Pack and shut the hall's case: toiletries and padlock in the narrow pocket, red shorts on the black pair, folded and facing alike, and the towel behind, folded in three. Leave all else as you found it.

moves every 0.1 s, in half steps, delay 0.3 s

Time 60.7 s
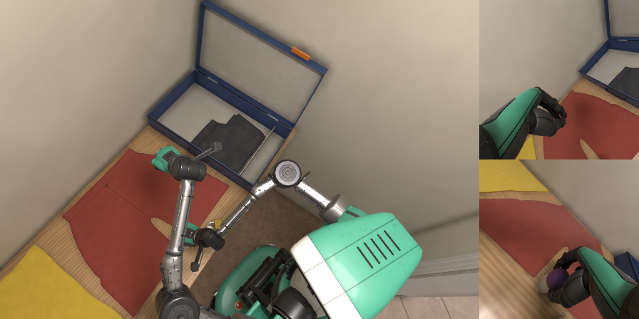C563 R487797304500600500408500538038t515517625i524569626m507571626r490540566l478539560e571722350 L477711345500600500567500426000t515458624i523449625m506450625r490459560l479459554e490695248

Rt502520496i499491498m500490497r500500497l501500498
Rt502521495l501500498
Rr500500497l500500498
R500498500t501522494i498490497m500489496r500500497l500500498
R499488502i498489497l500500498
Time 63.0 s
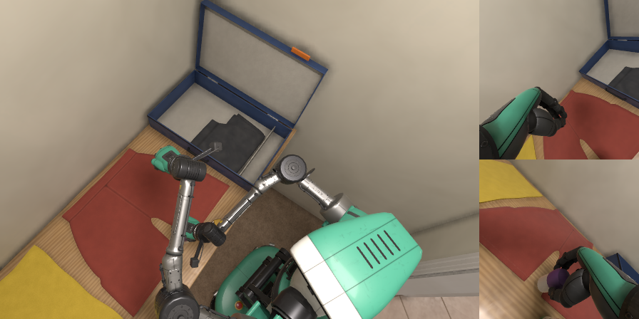C563 R487783307500600500409500540033t515521624i524568625m505570625r490542556l478542551e573717352 L477711345500600500567500426000t515458624i523449625m506450625r490459560l479459554e490695248

R514446530500510500500
R530460543500514500500
R545474557500518500500e541478533
R555486567500522500500
R560490572500522500500
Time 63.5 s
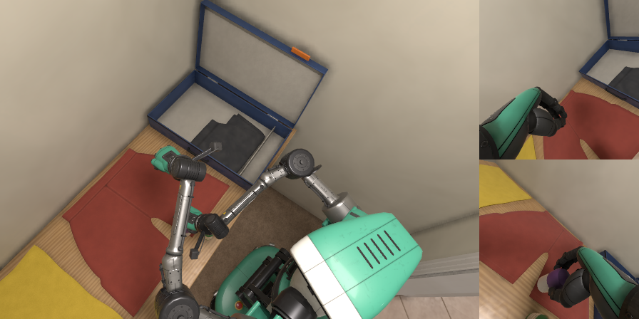C563 R489770313500600500412500548033t515521624i524568625m505570625r490542556l478542551e577710355 L476711345500600500567500426000t515458624i523449625m506450625r490459560l479459554e490695248

R563496574499522497500
R562496575499522497500e563494540
R562494575501524498500e564490533
R563494574500524500500e567492531
R563492574500524500500
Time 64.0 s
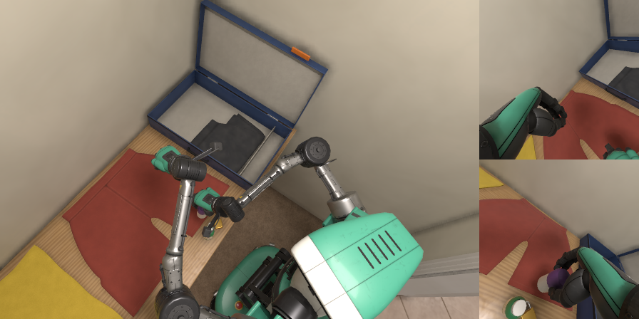C563 R503767331500600500423500563033t515521624i524568625m505569625r490542556l478542551e590707365 L477711345500600500567500426000t515458624i523449625m506450625r490459560l479459554e490695248

R563494574501522498500
R562494575501522498500
R562496575501522498500t501528492m501486495e568502517
R562494575500524500500e570502514
R561494573500524500500e567504510
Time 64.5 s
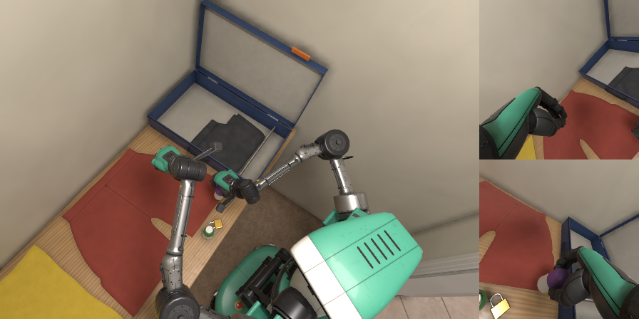C563 R519765350500600500437500578033t515521624i524568625m505569625r490542556l478542551e608706373 L477711345500600500567500426000t515458624i523449625m506450625r490459560l479459554e490695248

R564498572498524499500e568510508
R563500574501526498500
R562500575501526498500
R561502573501526498500
R561502573500526500500
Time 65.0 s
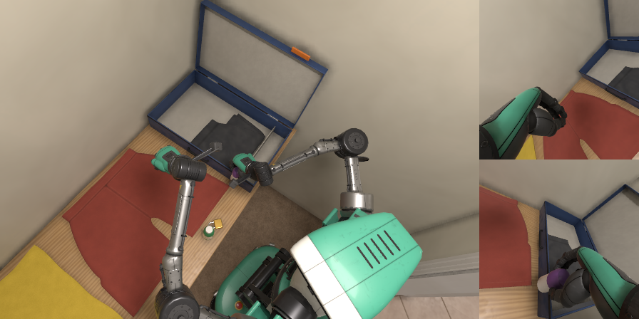C563 R535765370500600499455500589033t514521624i524568625m507570625r490542556l478542551e626708377 L477711345500600500567500426000t515458624i523449625m506450625r490459560l479459554e490695248

R563502574500526500500e555514495
R563502574500526500500e551512493
R563500574500526500500e548510491
R563502574501526498500
R563502574501526498500
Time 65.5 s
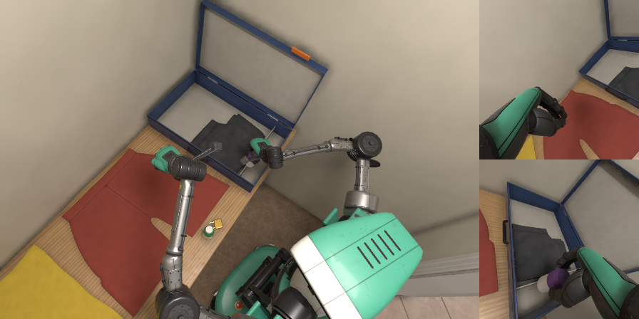C563 R552766389500600500477500597033t514521624i524568625m507570625r490542556l478542551e641712377 L477711345500600500567500426000t515458624i523449625m506450625r490459560l479459554e490695248

R563502574500526500500
R561502573500526500500t503528492m499486495
R559502569500526500500
R554506564503524499500
R545514553503518499500e513506496
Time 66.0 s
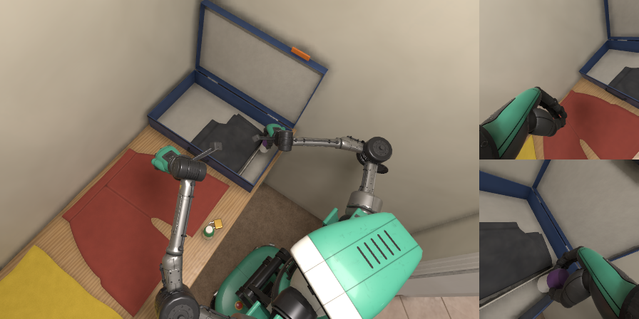C563 R568766408500600499500501600033t514521624i524568625m507570625r490542556l478542551e653716375 L477711345500600500567500426000t515458624i523449625m506450625r490459560l479459554e490695248

R532526537500514500500e510502498
R518538521500508500500
R508550511
R503552504
R500550500
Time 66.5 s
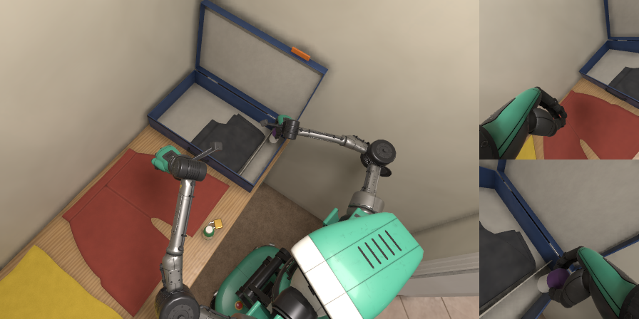C563 R579771422500600500517500598033t515521624i524568625m506570625r490542556l478542551e658718373 L477711345500600500567500426000t515458624i523449625m506450625r490459560l479459554e490695248

R500544500
R500540500
R500532500
R501528498500502500500
hold
